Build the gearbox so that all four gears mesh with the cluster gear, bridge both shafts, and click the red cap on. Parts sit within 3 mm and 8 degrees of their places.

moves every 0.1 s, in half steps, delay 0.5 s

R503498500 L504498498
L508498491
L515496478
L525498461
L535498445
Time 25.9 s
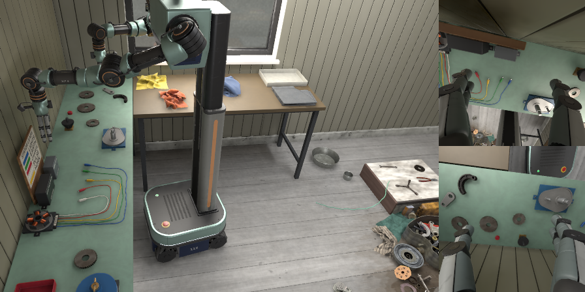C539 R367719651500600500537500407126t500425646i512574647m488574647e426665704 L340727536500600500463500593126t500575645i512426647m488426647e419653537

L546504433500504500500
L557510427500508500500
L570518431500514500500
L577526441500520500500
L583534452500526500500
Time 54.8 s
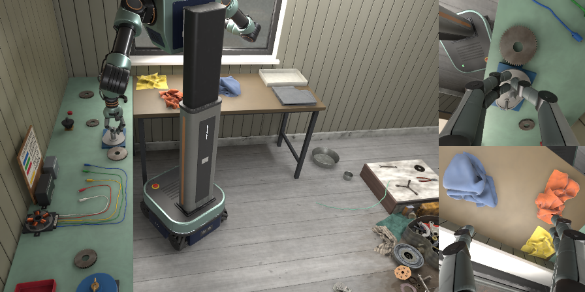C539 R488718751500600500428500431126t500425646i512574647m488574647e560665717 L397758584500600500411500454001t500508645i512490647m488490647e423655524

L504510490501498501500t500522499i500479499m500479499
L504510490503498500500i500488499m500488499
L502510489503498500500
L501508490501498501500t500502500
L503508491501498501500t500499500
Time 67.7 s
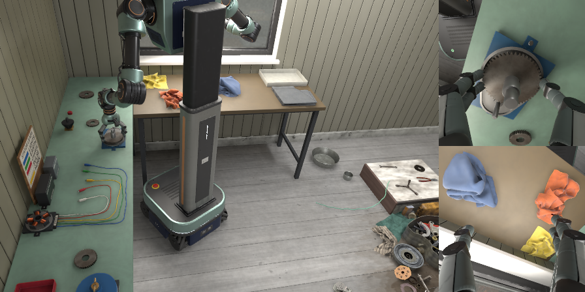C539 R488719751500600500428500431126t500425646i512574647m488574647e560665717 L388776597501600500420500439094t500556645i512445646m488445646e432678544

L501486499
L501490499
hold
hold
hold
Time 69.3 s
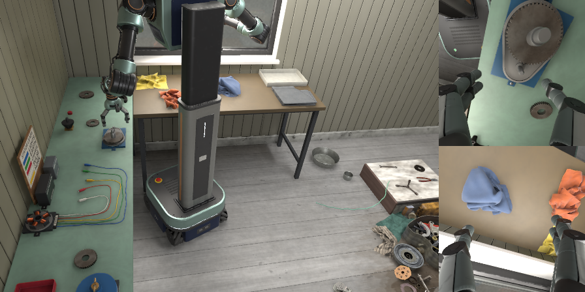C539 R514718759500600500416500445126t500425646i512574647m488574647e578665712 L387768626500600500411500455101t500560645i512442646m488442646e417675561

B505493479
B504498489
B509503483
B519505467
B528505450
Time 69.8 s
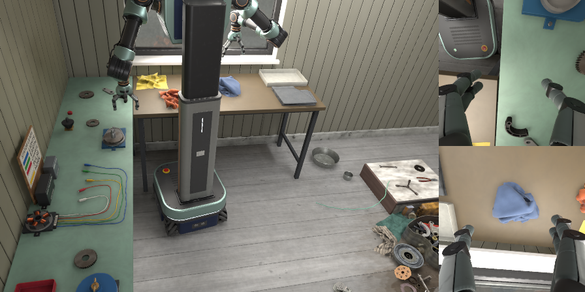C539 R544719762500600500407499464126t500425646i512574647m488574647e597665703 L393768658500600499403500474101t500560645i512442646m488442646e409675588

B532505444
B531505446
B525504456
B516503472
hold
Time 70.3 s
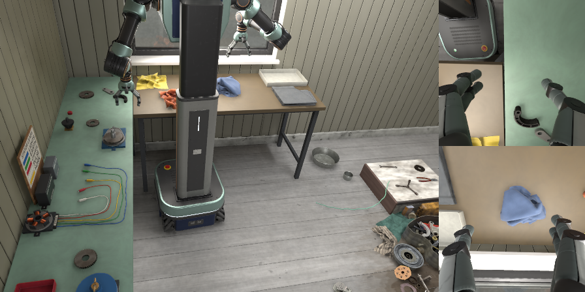C539 R552718761500600501403500474126t500425646i512574647m488574647e598665698 L391768673500600500401500485101t500560645i512442646m488442646e400675604

hold
hold
hold
hold
hold
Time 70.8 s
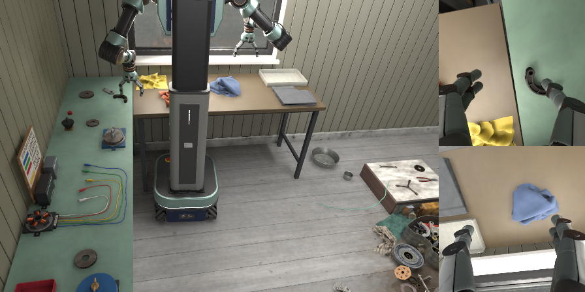C539 R562719763500600500401500487126t500425646i512574647m488574647e599665692 L390768698500600499400500498101t500560645i512442646m488442646e389675626

hold
hold
hold
L487494499500502500500t500498500i500501500m500501500
L470490505500504500500
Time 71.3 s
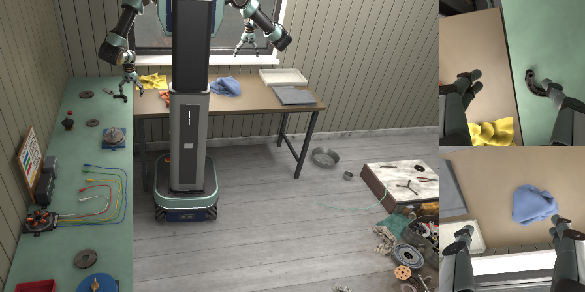C539 R562718762500600500401500487126t500425646i512574647m488574647e599665692 L390768697500600500400500498101t500560645i512442646m488442646e389675625

L448494509500508500500
L428498512500512500500
L413502514500514500500
L404504518500516500500
L402504518500516500500
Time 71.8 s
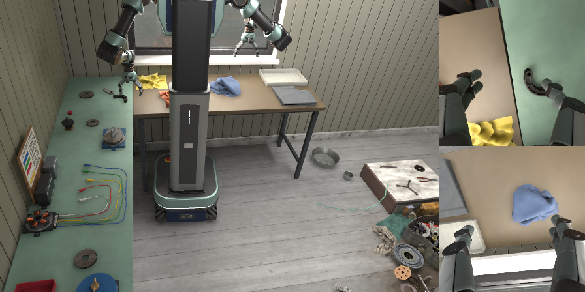C539 R562718762500600500401500487126t500425646i512574647m488574647e599665692 L388767697500600500400500499100t500559645i512442646m488442646e385673626

L402504518500516500500
L403504516501516501500
L403504516501516501500
L401504515500516500500
L400504516500516500500
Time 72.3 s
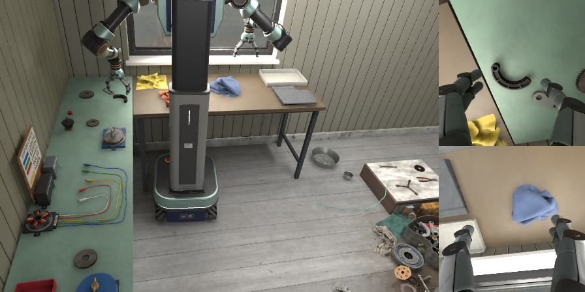C539 R562718762500600500401500487126t500425646i512574647m488574647e599665692 L364768701500600499401500513099t500558645i512442646m488442646e366665636

L403506516501516501500
L411506516501514501500
L425504513501512501500
L442504509499510501500
L462506506499508501500
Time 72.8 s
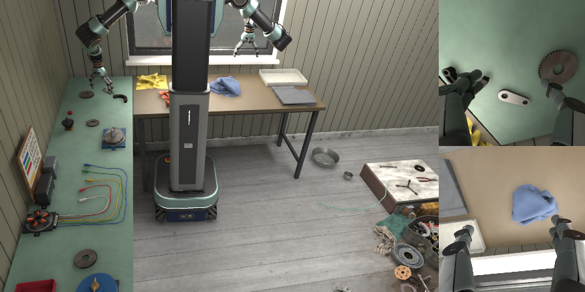C539 R562718762500600500401500487126t500425646i512574647m488574647e599665692 L336769706501600499404501527099t500558645i512442646m488442646e358663647

L476506502
L487506499
L493506499501502501500
hold
hold
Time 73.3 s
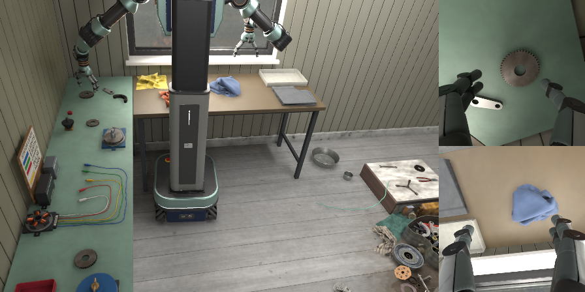C539 R562718762500600500401500487126t500425646i512574647m488574647e599665692 L318771709501600500407501537099t500558645i512442646m488442646e358668658

hold
hold
L499510499
L497524497499500499500
L499532499
L499534499
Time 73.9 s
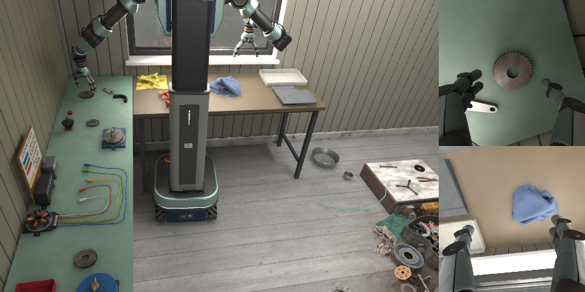C539 R562718762500600500401500487126t500425646i512574647m488574647e599665692 L316773709500600500408500539099t500558645i512442646m488442646e359669660

L499528499
L501520499
L501512499
L501508499
hold
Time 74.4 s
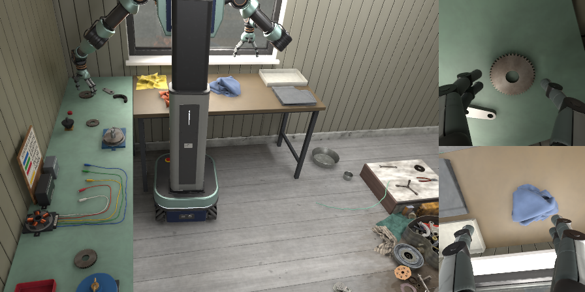C539 R562718762500600500401500487126t500425646i512574647m488574647e599665692 L315779709501600499408501539099t500558645i512442646m488442646e362673667

hold
hold
Lt500497500i500506500m500506500
L501500499t500496500
Li500506500m500506500
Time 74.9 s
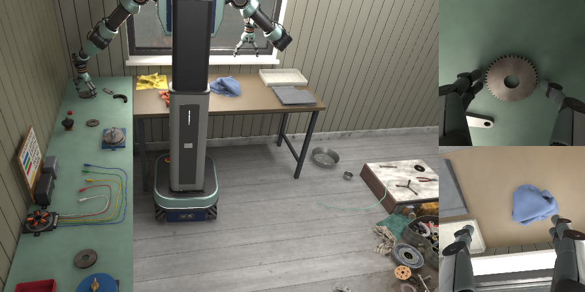C539 R562719762500600500401500487126t500425646i512574647m488574647e599665692 L315782709500600500408500539099t500558645i512442646m488442646e364675671

Li500507501m500507501
Lt500496501i500506501m500507501
Li500506500
Lt500495500i500505500m500505500
L500502497t500495500i500505500m500505500
Lt500495500i500501500m500505500
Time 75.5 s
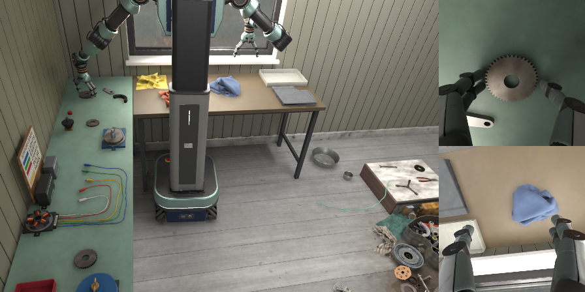C539 R562718762500600500401500487126t500425646i512574647m488574647e599665692 L315782710501600499408501539092t500556645i512448646m488447646e364675670

Lt500495500m500505500
Lt500495500m500505500
Lt500495500m500501500
Lt500497500i500503500m500503500
Lt500491500i500508500m500508500
Lt500485500i500513500m500513500
Lt500484500i500513500m500513500
Lt500484500i500514500m500514500
L500500497t500484499
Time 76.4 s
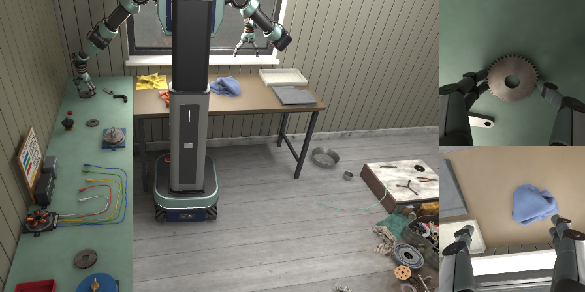C539 R562718762500600500401500487126t500425646i512574647m488574647e599665692 L316782709501600499408501539079t500549645i512453646m488454646e364675670

L501488499
L506474503500500503500
L520456513
L542448523
L563450535
L579462544
L587470551
L584476548
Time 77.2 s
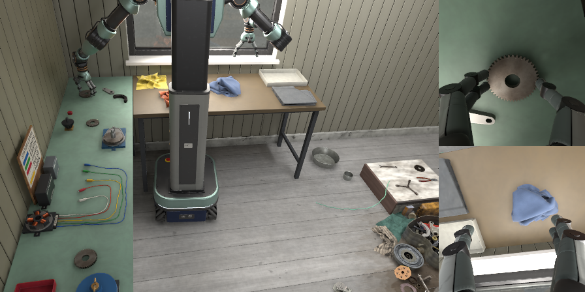C539 R561718762500600500401500487126t500425646i512574647m488574647e599665692 L317778711500600499408500539078t500550645i512454647m488455647e362673664

L582478547501500499500
L577480544
L563484535
L551488528
L532492519
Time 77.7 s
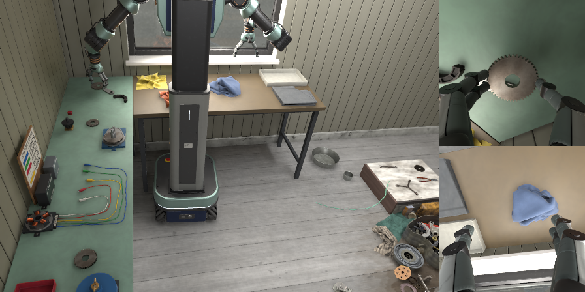C539 R561718762500600500401500487126t500425646i512574647m488574647e599665692 L337770723499600499408500539078t500550645i512454647m488455647e364674658

L522496512
L513500504
L509502503
hold
hold
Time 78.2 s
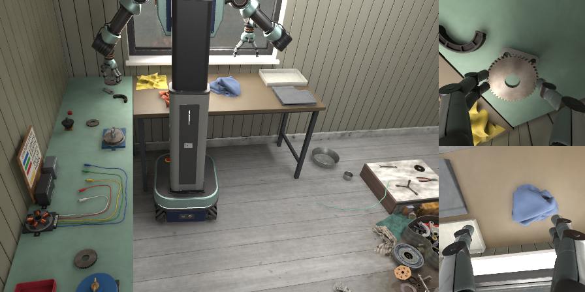C539 R562718762500600500401500487126t500425646i512574647m488574647e599665692 L353767732500600500408500539078t500549645i512454647m488455647e372680660

hold
B496499503
B485497512
B474495521
B472494523
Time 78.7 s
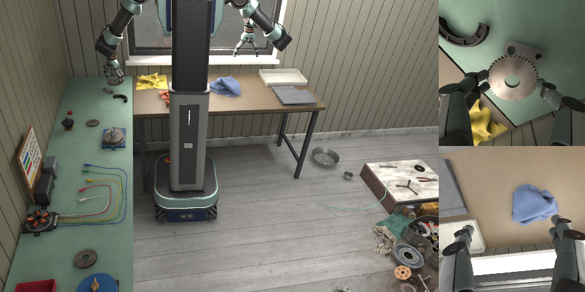C539 R562718762500600500401500487126t500425646i512574647m488574647e599665692 L355768733500600500408500539078t500550645i512454647m488455647e373682661

B482496515
B491499507
B493502506
B485503513
B475504521
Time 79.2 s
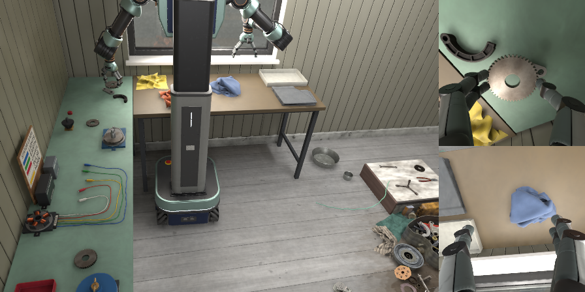C539 R559718758500600500402500482126t500425646i512574647m488574647e601664690 L354768718500600500406500534078t500550645i512454647m488455647e376681647

B465505527
B457506532
B449506538
B444507543
B441507546
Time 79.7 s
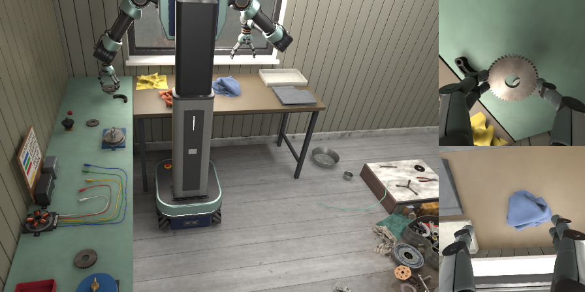C539 R555719756500600499403500477126t500425646i512574647m488574647e600665687 L352769706500600499404501529078t500550645i512454647m488455647e378682634

B436507550
B433507552
B433507552
B432508553
B431508554
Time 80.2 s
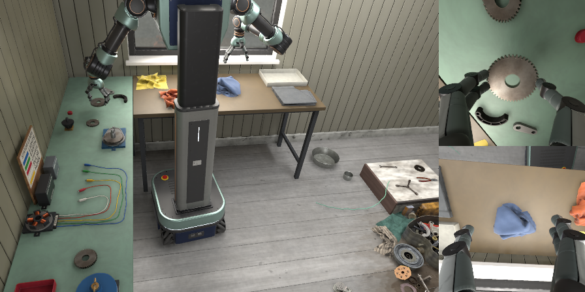C539 R542718735500600500407500463126t500425646i512574647m488574647e596665676 L349768657500600500401500515078t500550645i512454647m488455647e384682591

B432507552
B436507549
B440507547
B445507543
B449506539
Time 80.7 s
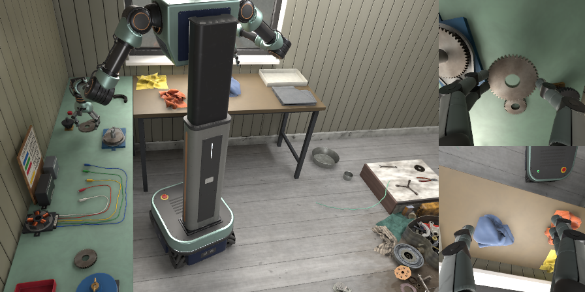C539 R529718708500600500416500445126t500425646i512574647m488574647e594665662 L356768592500600500400500495078t500550645i512454647m488455647e404682536

B456505534
B465504528
B472504522
B481503515
B490502508
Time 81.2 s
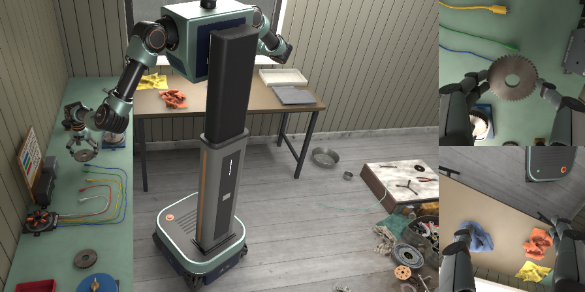C539 R523718683500600500427500432126t500425646i512574647m488574647e594665648 L372768539500600500402500478078t500550645i512454647m488455647e429682492

hold
hold
hold
hold
hold
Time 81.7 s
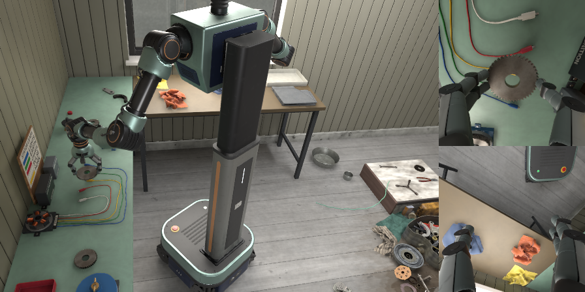C539 R522718672500600500432500427126t500425646i512574647m488574647e595665643 L382768518500600500404500471078t500550645i512454647m488455647e442682475

hold
hold
hold
hold
L503492514
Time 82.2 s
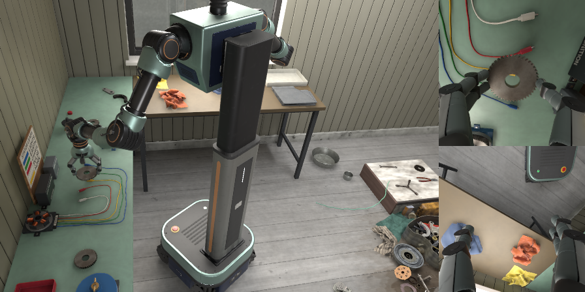C539 R522718673500600500432500427126t500425646i512574647m488574647e595665643 L381768518500600500404500471078t500550645i512454647m488455647e442682475

L505490532
L509488555
L511486576
L512482593
L512482599
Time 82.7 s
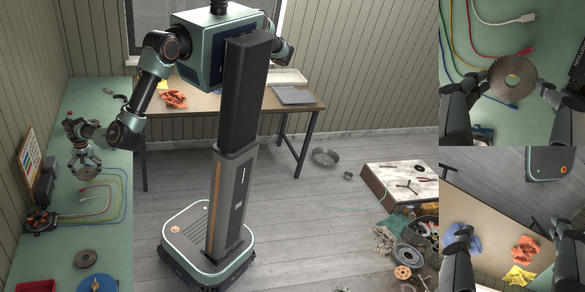C539 R522718673500600500432500427126t500425646i512574647m488574647e595665643 L381768519500600500404500471078t500550645i512454647m488455647e442682476

L512482601
L512482604
L512480604
L514482603
L512482601501498501500
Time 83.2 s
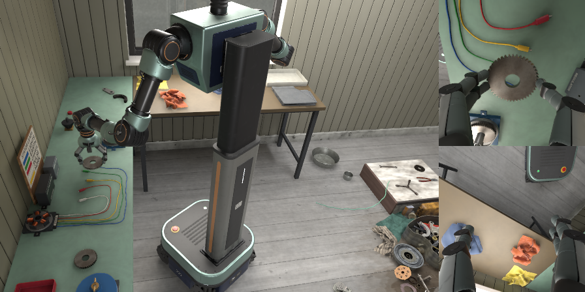C539 R522718673500600500432500427126t500425646i512574647m488574647e595665643 L383766540500600500404500471078t500550645i512454647m488455647e444690492

L512482604
L512482601
L512482596
L510484580
L508488562
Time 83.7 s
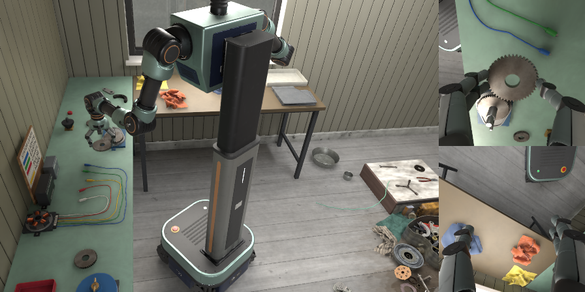C539 R522719673500600500432500427126t500425646i512574647m488574647e596665643 L386762569500600500405500470078t500550645i512454647m488455647e446693518

L506494544
L504498528
L502500513
L503500506
L501498501
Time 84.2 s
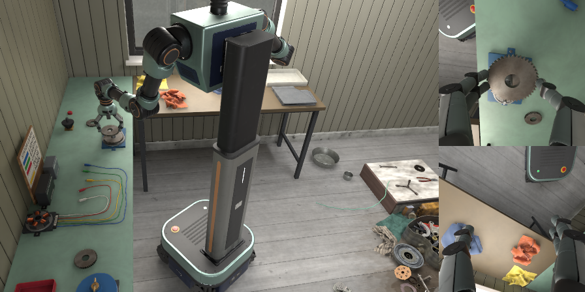C539 R522719673500600500432500427126t500425646i512574647m488574647e596665643 L388760593500600500405500470078t500550645i512454647m488455647e445688538

hold
hold
hold
hold
L500494497
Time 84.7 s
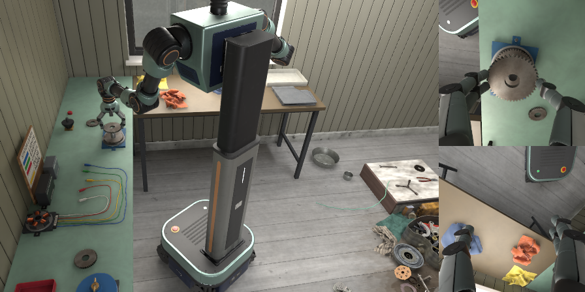C539 R522719673500600500432500427126t500425646i512574647m488574647e596665643 L389761598500600500405500470078t500550645i512454647m488455647e444686542

L500492494
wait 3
L499506501
L497516503
L499524501
L500526497
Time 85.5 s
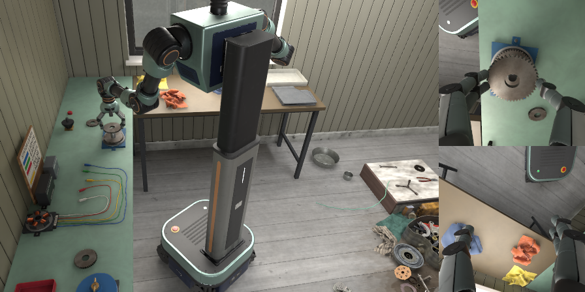C539 R522719673500600500432500427126t500425646i512574647m488574647e596665643 L389761597500600500405500470078t500550645i512454647m488455647e444686542

L500526497500500500500
L500528497
L501526499
L501522499
L501514499
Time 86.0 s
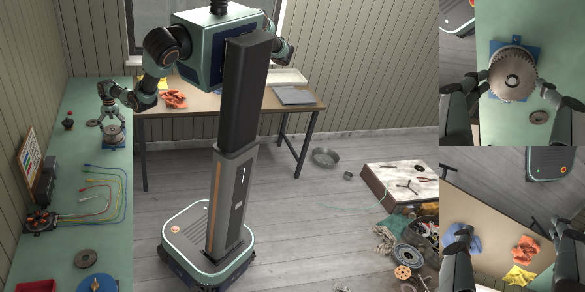C539 R522719673500600500432500427126t500425646i512574647m488574647e596665643 L388766598500600500405500470078t500550645i512454647m488455647e442685543

L500504497
L500498497
hold
hold
L500500497t500487500i500509499m500509499
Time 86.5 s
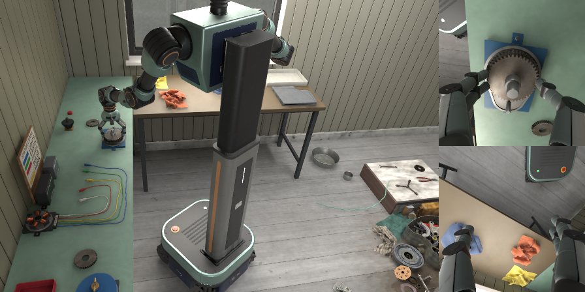C539 R522719673500600500432500427126t500425646i512574647m488574647e596665643 L388774598500600500405500470078t500550645i512454647m488455647e439682546

Lt500496500i500503500m500503500
L503498497t500501500i500499500m500499500
L503494497t500502500i500498500m500498500
L501482493t500503500i500497500m500497500
L502470486500498500500t500504500i500496500m500496500
L504464463500496500500i500495500m500495500
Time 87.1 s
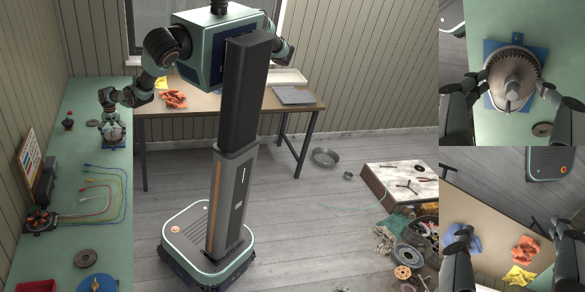C539 R522719673500600500432500427126t500425646i512574647m488574647e596665643 L388774598500600500405500470079t500550646i512453647m488454647e438682546

L506466438500492500500t500502500m500496500
L508480412500488500500
L512494399500488500500t500499500
L510500395500488500500
L510502392500486500500
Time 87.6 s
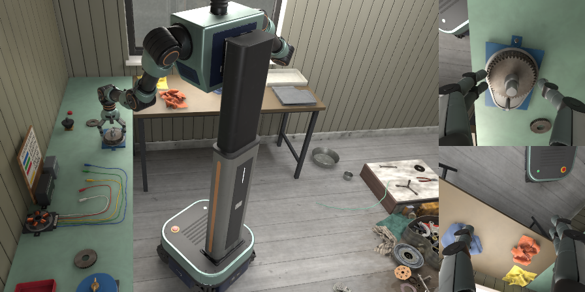C539 R522719673500600500432500427126t500425646i512574647m488574647e596665643 L389769595500600500405500469088t500555646i512449647m488449647e443686541

L510502395500486500500
L511502398501488499500
L510502395500488497500
L510502392499486499500
L510502395500486500500
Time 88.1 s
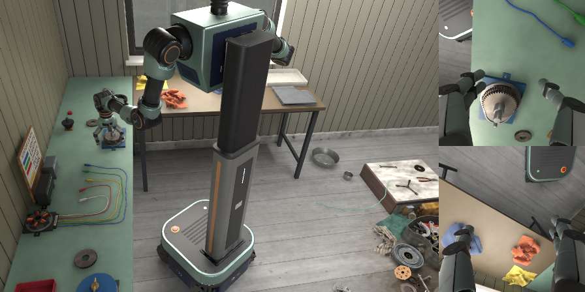C539 R522719673500600500432500427126t500425646i512574647m488574647e596665643 L392767568499600500409500458090t500554645i512447647m488447647e451694517

L512502393500486500500
L512500393500486500500
L510500395500486500500
L510502395500488500500
L510502395500488500500
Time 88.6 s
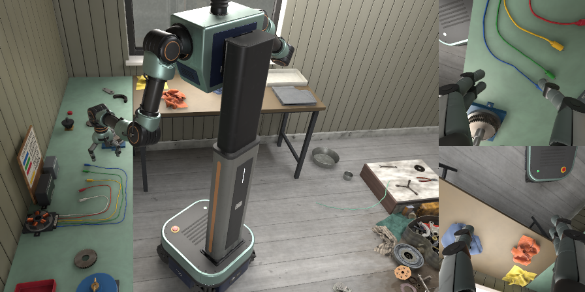C539 R522718673500600500432500427126t500425646i512574647m488574647e595665643 L395768540500600500415500447090t500554645i512447647m488447647e453691489

L510502395500486500500
L510502395500486500500
L513502395500486500500
L512500393500486500500
L512500396500488500500
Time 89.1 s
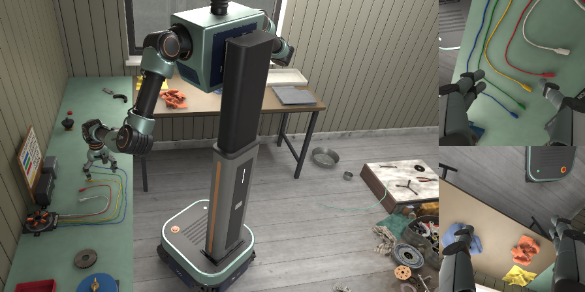C539 R522718673500600500432500427126t500425646i512574647m488574647e595665643 L398768512500600500423500437090t500554645i512447647m488447647e451677463

L512502396500488500500
L511502398500486500500
L511500398500486500500
L513500395500488500500
L512502396500488500500
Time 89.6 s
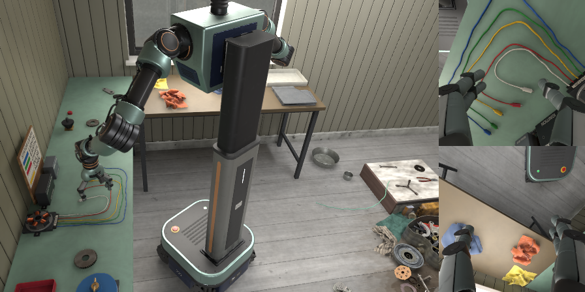C539 R522718673500600500432500427126t500425646i512574647m488574647e595665643 L401769483500600500431500427090t500554645i512447647m488447647e444655446

L512502396500486500500
L511502398500486500500
L511500401500488500500
L512500405500488500500
L511502418499490501500
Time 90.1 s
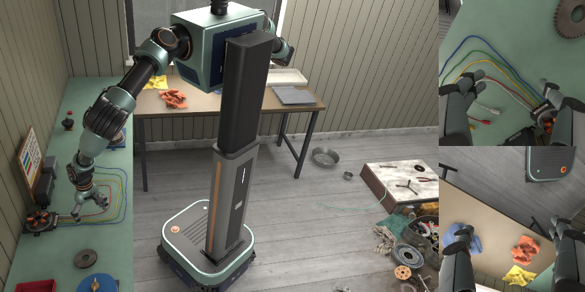C539 R522718673500600500432500427126t500425646i512574647m488574647e595665643 L404770455500600500441500419090t500554645i512447647m488447647e440641441

L509504437499492501500
L504506457500494500500
L503506473
L502506486499498499500
L503506494
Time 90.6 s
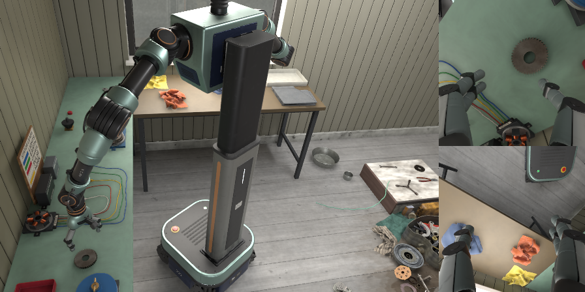C539 R522718673500600500432500427126t500425646i512574647m488574647e595665643 L407770429500600500451500413090t500554645i512447647m488447647e444642440

L503504497
L501500499
hold
hold
hold
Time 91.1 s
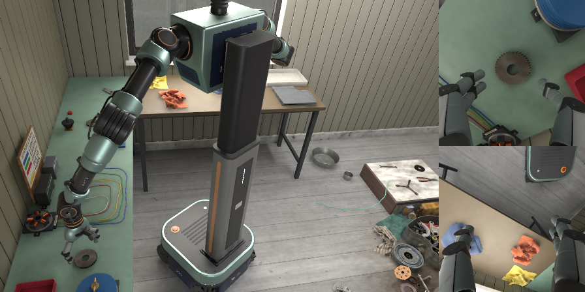C539 R522718673500600500432500427126t500425646i512574647m488574647e595665643 L408772422501600500454500411090t500554645i512447647m488447647e446647441

hold
L500498503
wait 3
L503508497501500501500
L507518496
L508530497
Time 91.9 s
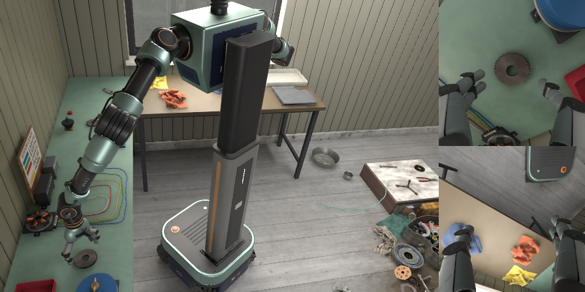C539 R522718673500600500432500427126t500425646i512574647m488574647e595665643 L408772422501600500454500411090t500554645i512447647m488447647e446647441

L504534498
L501532499
L501524499
L501518501
L501510501500500500500
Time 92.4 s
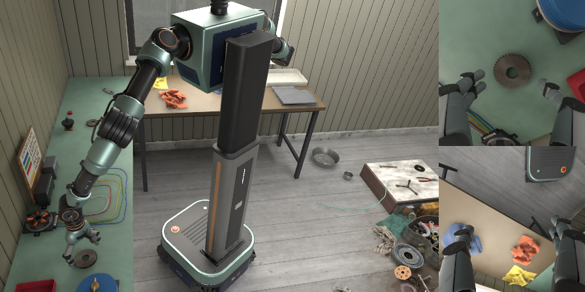C539 R522718673500600500432500427126t500425646i512574647m488574647e595665643 L409776422500600501454501411090t500554645i512447647m488447647e448652443

hold
L501504501
hold
hold
L503502500t500495500i500505500m500505500
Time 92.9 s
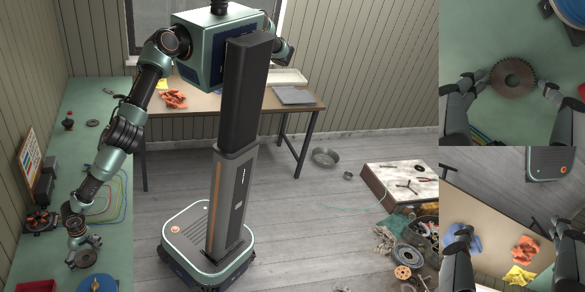C539 R522718673500600500432500427126t500425646i512574647m488574647e595665643 L409782422500600501454501411090t500554645i512447647m488447647e449661448

hold
Lt500495500i500505500m500505500
L500500500t500496500i500505500m500505500
Li500505500m500505500
Lt500502500i500506500m500505500
Lm500505500
Li500506500m500506500
Li500505500m500505500
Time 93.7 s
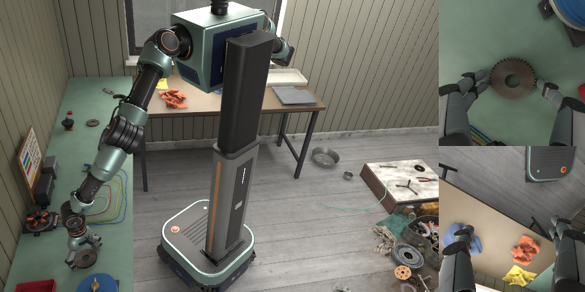C539 R522718673500600500432500427126t500425646i512574647m488574647e595665643 L409782422500600501454501411081t500550645i512452646m488452646e449661448

Li500506500m500505500
Li500505500m500505500
Li500505500m500505500
Li500500501m500505500
Lt500493500i500502500m500502500
Lt500487500i500507500m500506500
Lt500482499i500511499m500510499
Li500511499m500511499
L500500500t500484499i500514499m500513499
L500486503499500501500m500514499
